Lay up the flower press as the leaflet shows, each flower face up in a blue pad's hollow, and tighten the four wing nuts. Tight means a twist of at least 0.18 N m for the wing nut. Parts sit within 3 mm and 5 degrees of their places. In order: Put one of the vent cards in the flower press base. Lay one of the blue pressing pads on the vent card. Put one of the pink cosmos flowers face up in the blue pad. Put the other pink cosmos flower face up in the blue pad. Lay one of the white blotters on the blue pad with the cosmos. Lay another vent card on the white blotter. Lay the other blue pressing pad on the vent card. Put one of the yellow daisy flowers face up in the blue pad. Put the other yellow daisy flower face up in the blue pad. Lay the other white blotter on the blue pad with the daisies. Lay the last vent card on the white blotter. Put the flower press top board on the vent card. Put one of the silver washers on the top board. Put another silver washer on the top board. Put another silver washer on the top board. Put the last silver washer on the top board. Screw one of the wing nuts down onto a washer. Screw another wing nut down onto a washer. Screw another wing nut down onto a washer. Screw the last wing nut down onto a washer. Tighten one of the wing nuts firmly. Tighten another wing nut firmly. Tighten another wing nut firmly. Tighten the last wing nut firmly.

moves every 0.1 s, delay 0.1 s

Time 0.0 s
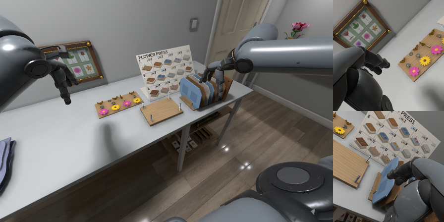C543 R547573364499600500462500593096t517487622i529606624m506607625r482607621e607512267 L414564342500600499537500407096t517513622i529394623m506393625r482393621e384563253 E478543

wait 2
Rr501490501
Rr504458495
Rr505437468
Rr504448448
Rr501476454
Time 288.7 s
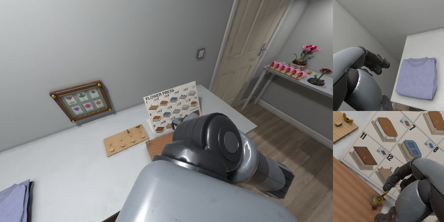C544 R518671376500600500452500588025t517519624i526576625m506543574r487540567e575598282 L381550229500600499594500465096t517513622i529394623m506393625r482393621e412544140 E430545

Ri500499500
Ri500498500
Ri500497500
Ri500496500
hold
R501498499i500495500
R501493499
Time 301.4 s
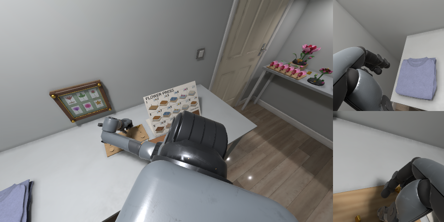C544 R430678382501600500526500597006t517530624i525562625m506543575r487540567e498620308 L381549229500600499594499465096t517513622i529394623m506393625r482393621e412544141 E430545

R497498499500482500500
R497499498500481501500
R498499498500481501500
R498498499500482500500
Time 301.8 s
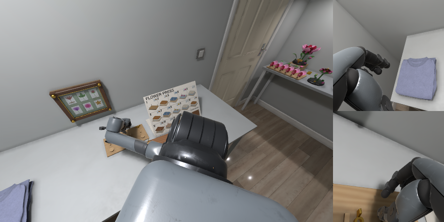C544 R428677381500600500497500600006t517530624i525562625m506543575r487540567e506621309 L381549229500600499594499465096t517513622i529394623m506393625r482393621e412544141 E430545

R497498499500482500500
R497499499499482500500
R497499498499482500500
R497498498500482500500
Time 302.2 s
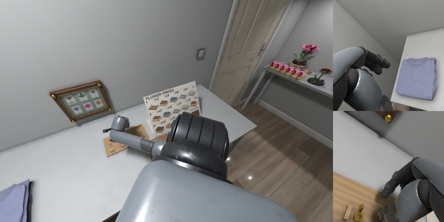C544 R427677381500600500470500595006t517530624i525562625m506543575r487540567e512621311 L381549229500600499594499465096t517513622i529394623m506393625r482393621e412544141 E430545

R497498498500481500500
R497498499500481500500
R497498499499482501500
R497498499499482501500
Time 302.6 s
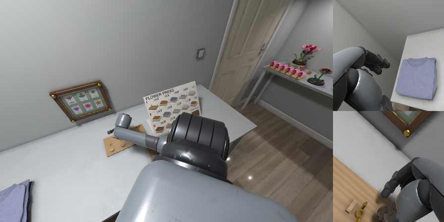C544 R426676380501600501444500583006t517530624i525562625m506543575r487540567e517619315 L381549229500600499594500465096t517513622i529394623m506393625r482393621e412544141 E430545

R497499499500482500500
R497498499500482500500
R498498498499481500500
R498498499499481500500
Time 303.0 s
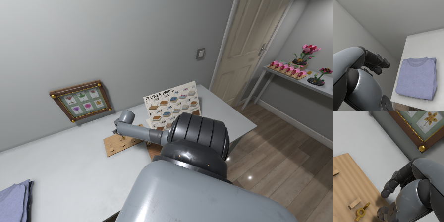C544 R424675379500600501423500564006t517530624i525562625m506543575r487540567e521616321 L381549229500600499594500465096t517513622i529394623m506393625r482393621e412544141 E430545

R498499499500482500500
R497498499500482500500
R497498499499482500500
R497498499499482500500
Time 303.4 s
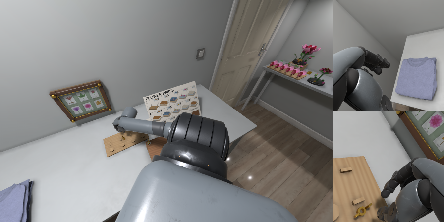C544 R423675379500600501408500540006t517530624i525562625m506543575r487540567e523610329 L381549229500600499594500465096t517513622i529394623m506393625r482393621e412544141 E430545

R498498498500481500500
R498499498500481500500
R498501499499483500500
R498508499499488500500
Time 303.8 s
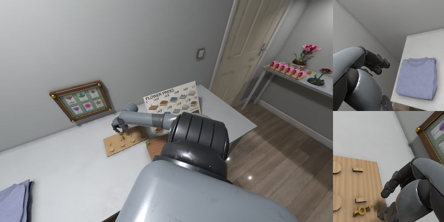C544 R422674378500600501401500512006t517530624i525562625m506543575r487540567e522604336 L381549229500600499594500465096t517513622i529394623m506393625r482393621e412544141 E430545

R499515500500493500500
R500512499500497500500
hold
R500500500
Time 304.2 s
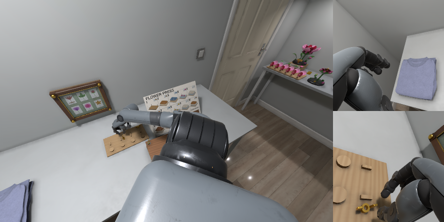C544 R422679378500600500400500500006t517530624i525562625m506543575r487540567e519603337 L381549229500600499594499465096t517513622i529394623m506393625r482393621e412544141 E430545

hold
R500501500
R500505498
R500510496500499500500
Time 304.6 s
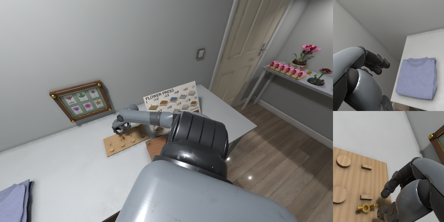C544 R421679378500600500400500500006t517530624i525562625m506543575r487540567e518603337 L381549229500600499594500465096t517513622i529394623m506393625r482393621e412544141 E430545

R501511496
R501510498
R501509499
R500508500
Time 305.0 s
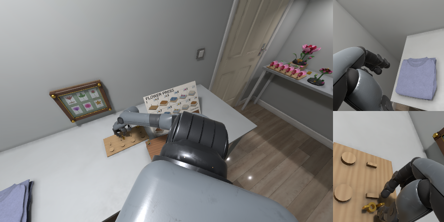C544 R422683377500600500400500499006t517530624i525562625m506543575r487540567e517604336 L381549229500600499594500465096t517513622i529394623m506393625r482393621e412544141 E430545

R500505500
hold
Ri500502501
Rt500504500i500499501
